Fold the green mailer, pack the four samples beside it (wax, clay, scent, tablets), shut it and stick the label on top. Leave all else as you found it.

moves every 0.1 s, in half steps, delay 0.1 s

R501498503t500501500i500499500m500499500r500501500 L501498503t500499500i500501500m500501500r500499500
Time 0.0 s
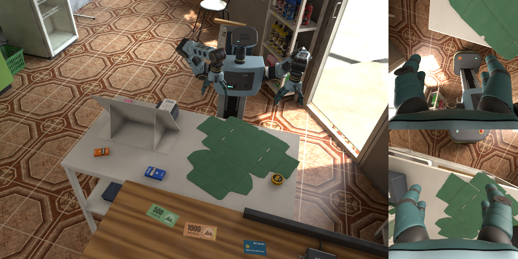C544 R532745586500600500600500495112t519434631i519566631m481566631r481434631e491712647 L630742564500600500400500505112t519566631i519434631m481434631r481566631e656714631

R501482503t500512500i500488500m500488500r500512500e504502491 L501480503t500488500i500512500m500512500r500488500
R501454503e511504483 L501454503e479506481
R501446503t500511500i500489500m500489500r500511500 L498446503t500489500i500511500m500511500r500489500
R499458502t500510499i500490499m500490499r500510499 L498460503t500489500i500511500m500511500r500489500
Rt500511500i500490500m500490500r500510500 Lt500489500i500511500m500511500r500489500
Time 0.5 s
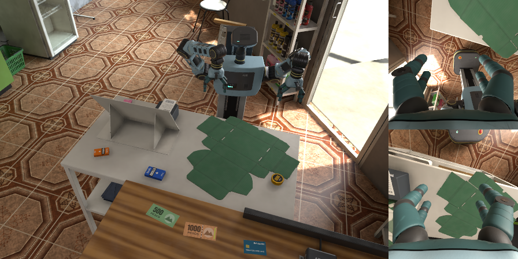C544 R532738586500600500600500495090t519447631i519554632m481554632r481446632e492712645 L630736564500600500400500505091t519553631i519446631m481446631r481554631e654715629

Rt500511500i500489500m500489500r500511500 L501494503t500489500i500511500m500511500r500489500
Rt500512500i500489500m500489500r500511500 Lt500489500i500511500m500511500r500489500
R501500503t500512500i500489500m500489500r500511500 Lt500489500i500511500m500511500r500489500
Rt500512500i500489500m500489500r500511500 Lt500489500i500511500m500511500r500489500
Rt500512500i500489500m500489500r500511500 Lt500488500i500511500m500511500r500489500
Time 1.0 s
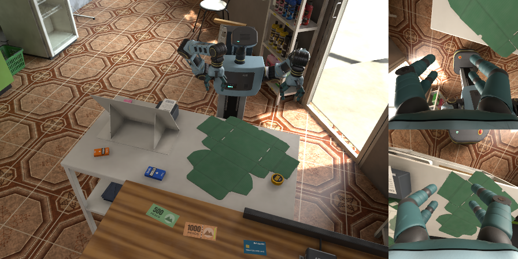C544 R532737586500600500600500495057t519465631i519538631m481538631r481462631e493712645 L630735564500600500400500505058t519536631i519462632m481462632r481538632e653715628

Rt500507500i500488500m500488500r500512500 Lt500489500i500512500m500512500r500488500
Rt500505500i500489500m500489500r500511500 L501498503t500494500i500511500m500511500r500489500
Rt500504500i500494500m500494500r500506500 Lt500496499i500506499m500506499r500494499
Rt500502499i500497499m500497499r500503499 Lt500495499i500506499m500506499r500494499
Rt500509498i500489497m500489497r500511497 Lt500499500i500502500m500502500r500498500
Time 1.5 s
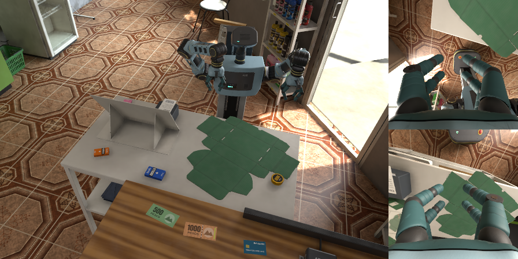C544 R532737586500600500600500495033t519476631i519525632m481525632r481475632e493712645 L630735564500600500400500505032t519524631i519475631m481475631r481525631e653715628

Rt500501500i500498500m500498500r500502500 Li500501500m500501500r500499500
L501500503
hold
R501494503 L501494503
R501484503e499486497 L501484503e499486497
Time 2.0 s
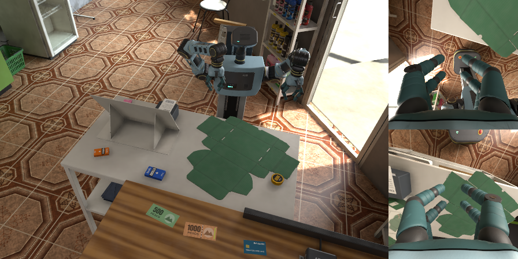C544 R532737586500600500600500495028t519477631i519522631m481522631r481478631e493712645 L630735564500600500400500505030t519523631i519477631m481477631r481523631e653715628

R501472503i500501500m500501500r500499500e499474497 L501472503e499474497
R499460502e499460497 L501460503e503458499
R501450503e501452498 L501450503e499452497
R501440503e504446498 L501440503e493448496
R501432503e507444497 L499432502e487446494
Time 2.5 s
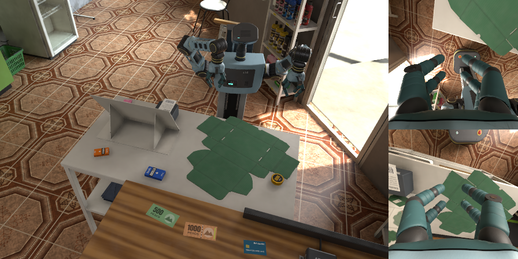C544 R532730586500600500600500495029t519477631i519523631m481523631r481477631e493707645 L630728565500600500400500505030t519523631i519477631m481477631r481523631e653709629

R499436502e505444496 L499436502e492446494
R499438502e504444498 L498438503e493446496
R499442502e502444497 L501442503e497446498
R501444503e501444498 L501444503e498446499
R501444503e501444498 L501444503e498446499
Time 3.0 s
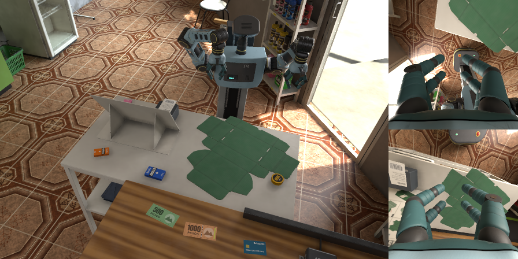C544 R532717586500600500600500495029t519477631i519523631m481523631r481477631e493695645 L630715564500600500400500505030t519523631i519477631m481477631r481523631e651698628

R501444503e501444498 L501444503e499446497
R501444503e499446497 L501444503e499446497
R501444503e501446498 L501442503e499446497
R501446503e499446497 L499444504e498446499
R501444503e501446498 L499444504e497446498
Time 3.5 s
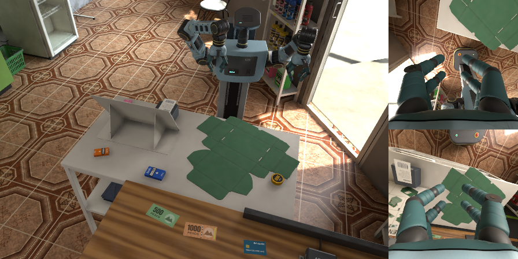C544 R532706586500600500600500495029t519477631i519523631m481523631r481477631e493683645 L630704564500600500400500505030t519523631i519477631m481477631r481523631e652687628

R501446503e501446498 L499446504e498446499
R499444502e501446498 L501444503e498446496
R499444502e501444498 L501444503e498446496
R499442502e501446498 L501444503e498446496
R501444503e501446498 L501446503e499446497
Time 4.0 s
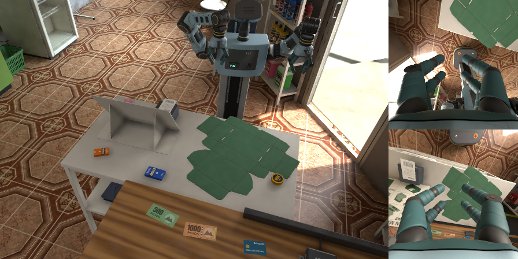C544 R532695586500600500600500495029t519477631i519523631m481523631r481477631e493672645 L630692565500600500400500505030t519523631i519477631m481477631r481523631e652675628

R501444503e501446498 L501444503e498446496
R501444503e499446497 L501444503e498446496
R501444503e499446497 L501444503e498446496
R501444503e499446497 L499444502e497446498
R501446503e501444498 L499444502e499446497
